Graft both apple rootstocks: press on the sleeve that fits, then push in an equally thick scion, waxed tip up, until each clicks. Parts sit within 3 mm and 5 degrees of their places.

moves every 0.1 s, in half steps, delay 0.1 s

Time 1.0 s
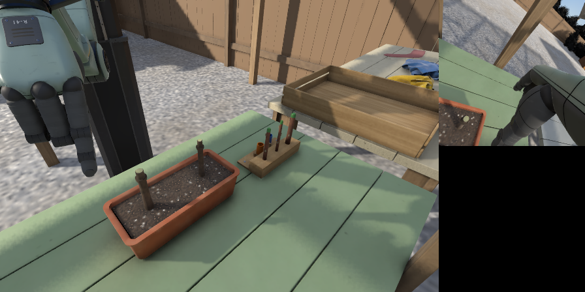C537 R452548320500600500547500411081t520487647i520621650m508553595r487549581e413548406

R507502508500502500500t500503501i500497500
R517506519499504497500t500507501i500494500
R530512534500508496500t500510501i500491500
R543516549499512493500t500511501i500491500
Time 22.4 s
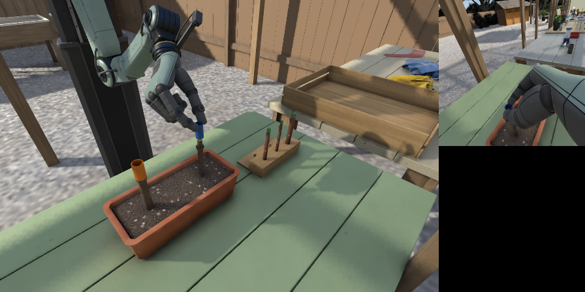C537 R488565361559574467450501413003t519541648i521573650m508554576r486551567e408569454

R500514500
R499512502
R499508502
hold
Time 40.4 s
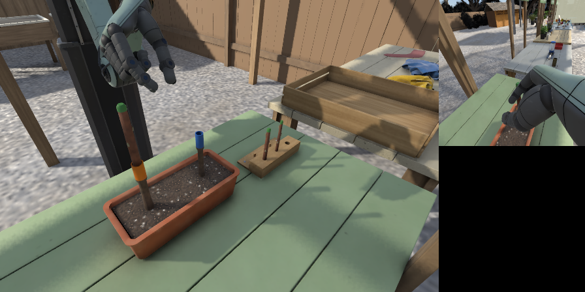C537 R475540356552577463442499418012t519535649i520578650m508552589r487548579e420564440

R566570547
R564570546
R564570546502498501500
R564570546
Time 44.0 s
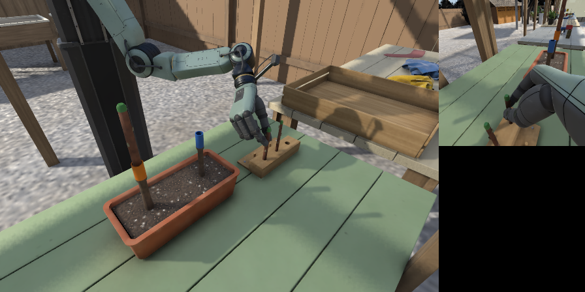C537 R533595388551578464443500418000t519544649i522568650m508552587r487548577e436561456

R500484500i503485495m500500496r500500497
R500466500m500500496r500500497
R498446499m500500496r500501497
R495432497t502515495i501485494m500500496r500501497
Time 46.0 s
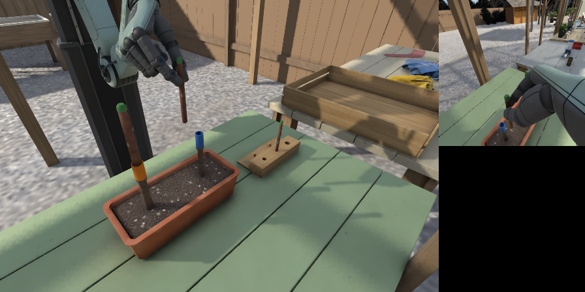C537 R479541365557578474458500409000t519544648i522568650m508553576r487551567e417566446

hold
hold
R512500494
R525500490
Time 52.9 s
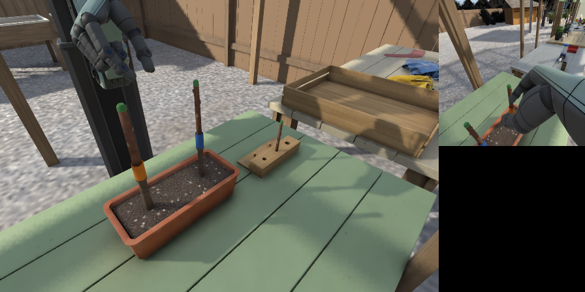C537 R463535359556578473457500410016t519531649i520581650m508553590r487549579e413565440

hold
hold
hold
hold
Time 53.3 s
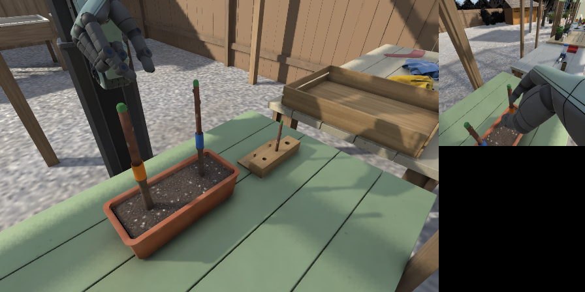C537 R463535359556578473457500410016t519531649i520581650m508553590r487549579e413565440

done
